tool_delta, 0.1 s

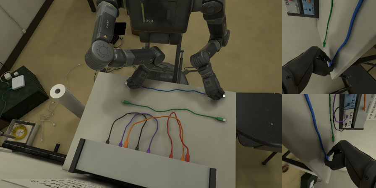R -137 860 478, -71 69 14, -20 0 -98, 2, tips 15 33 124, 16 58 125, 6 43 71, -10 40 63, -21 39 58. L 328 859 389, 70 70 -13, 18 1 98, 3, tips 15 -33 124, 16 -59 125, 6 -44 74, -10 -40 66, -21 -39 59. Camera 1653, -8 90 43, 100 9 0

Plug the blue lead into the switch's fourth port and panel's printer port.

R500500500500500500498t501513496i502488496m500500497r500500498l501500498 L500500500500500500497t501486495i502513495m500500497r500500497l501500497
